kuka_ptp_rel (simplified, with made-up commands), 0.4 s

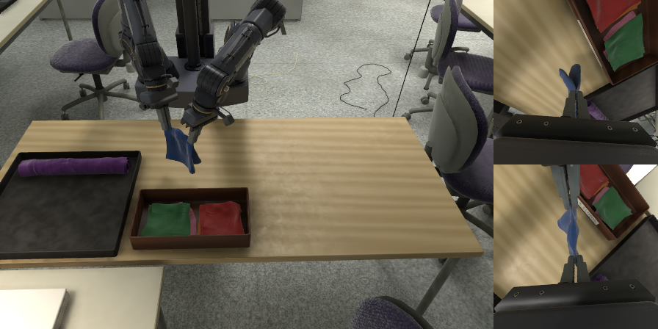R joints -47 36 -31 103 2 32 -37, 497 -42 188, 30 14 -94, 79 -59 16, 5. L joints 1 50 25 70 -21 67 -103, 565 48 187, -5 -33 -94, 79 -60 16, 3. Torso joints 475. Base. Camera 1502 191 927, -74 2 -67, 2 100 1

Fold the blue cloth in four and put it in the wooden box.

R: PTP_REL {A1 9.44, A2 -1.19, A3 7.15, A4 -3.08, A5 -2.20, A6 -0.20, A7 -16.48}
R: GRIP(6.8)
L: PTP_REL {A1 0.28, A2 -5.31, A3 -1.68, A4 8.77, A5 -0.07, A6 -12.21, A7 13.33}
L: GRIP(0.0)
